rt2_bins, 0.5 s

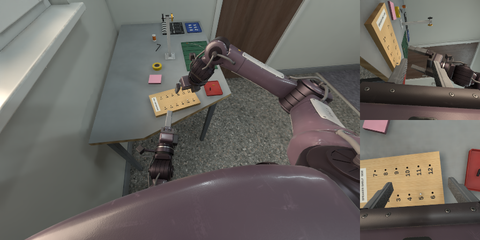R 586 -202 86, 48 6 -87, 6 -100 -4, 110. L 425 -65 111, 93 -35 6, -12 -13 98, 50. Camera 121 -22 566, 52 -15 -84, -29 -96 0

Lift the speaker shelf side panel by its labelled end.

0 140 175 121 121 143 121 0 76 172 75 109 144 163 139
